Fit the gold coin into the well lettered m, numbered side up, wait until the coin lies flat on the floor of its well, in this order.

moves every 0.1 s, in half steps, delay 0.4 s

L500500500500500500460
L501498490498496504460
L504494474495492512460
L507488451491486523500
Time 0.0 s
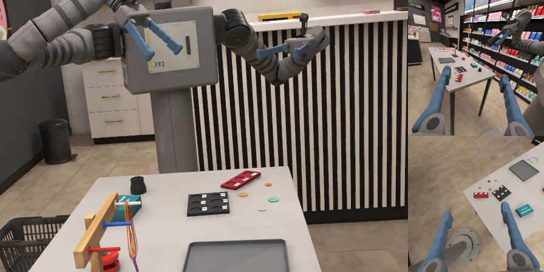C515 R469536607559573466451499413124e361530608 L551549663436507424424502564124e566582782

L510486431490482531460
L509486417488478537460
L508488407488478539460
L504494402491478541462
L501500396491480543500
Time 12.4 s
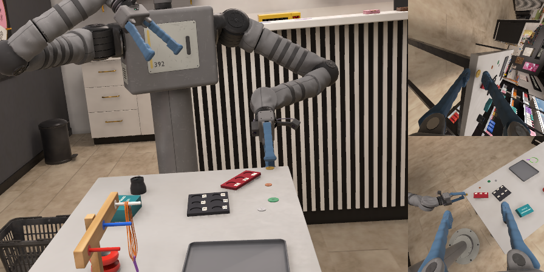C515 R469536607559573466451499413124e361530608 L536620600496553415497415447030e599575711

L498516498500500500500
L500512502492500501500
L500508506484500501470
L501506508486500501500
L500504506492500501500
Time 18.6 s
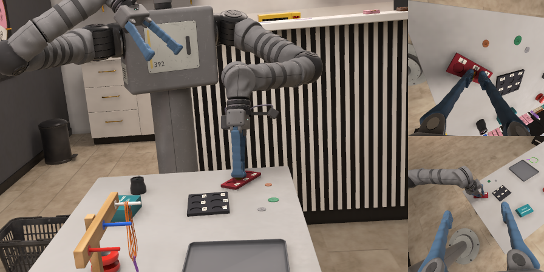C515 R469536607559573466451499413124e361530608 L512617572492594466479465409013e574560655

L503502516
hold
L500500498
L497502488
L497502482
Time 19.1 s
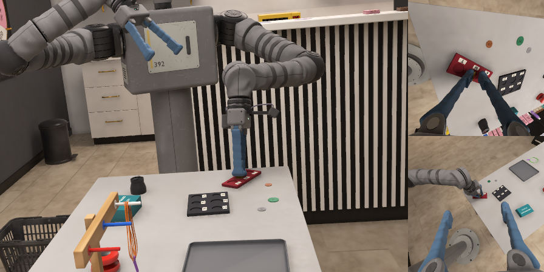C515 R469536607559573466451499413124e361530608 L512617574492594466479465409013e576561656

L497492486498500500500
L499476492492500502500
L500456506480500505500
L506438526470500506500
L511432545462500508540
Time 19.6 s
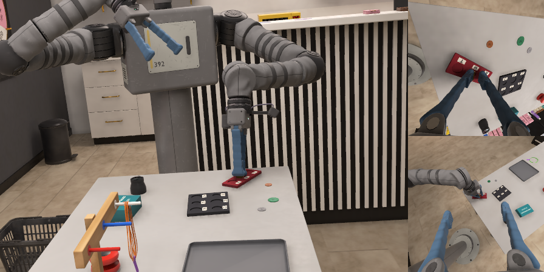C515 R469536607559573466451499413124e361530608 L512617574492594466479465409013e575561656

L514430557458500509540
L512438557462500508540
L509450548470500508540
L506466532480500505540
L503484516490500503540
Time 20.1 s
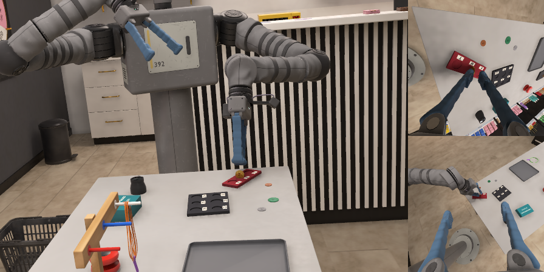C515 R469536607559573466451499413124e361530608 L513607577489587452480451415013e582560663

L500494506496500502525
hold
hold
hold
hold
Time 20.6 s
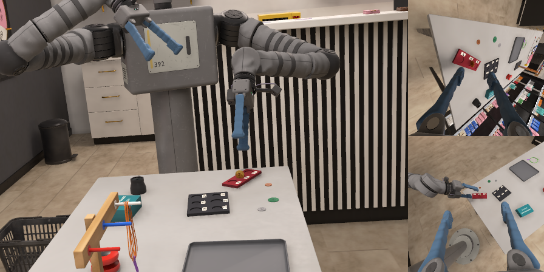C515 R469536607559573466451499413124e361530608 L515597586486575435483433427071e592562675

hold
L497512486508502498460
L494526472518502495460
L491546454530502492460
L489556445538502492500
L489556449538502492460
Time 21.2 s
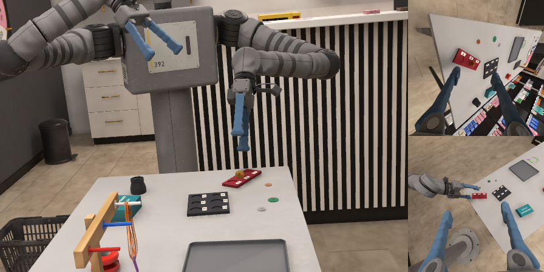C515 R469536607559573466451499413124e361530608 L515597586485574435484433427080e592562676

L489546459530502492473
L495538476518500495500
L497534488
L500530496
L500528500
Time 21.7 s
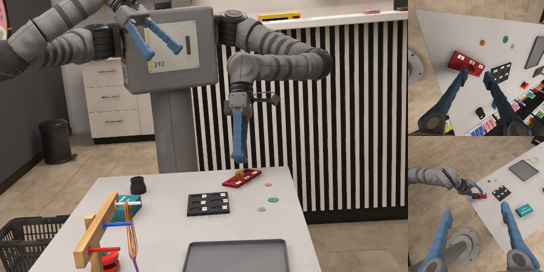C515 R469537607559573466451499413124e361530608 L513608576489588454479453414040e583560663

L502520504
L502512508
L503504512
L503502514
L503502516
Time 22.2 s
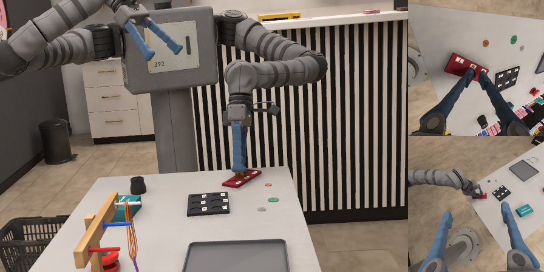C515 R469536607559573466451499413124e361530608 L512615574490591459478458412014e578561659

L503502516
L503500516
L505500514
hold
hold
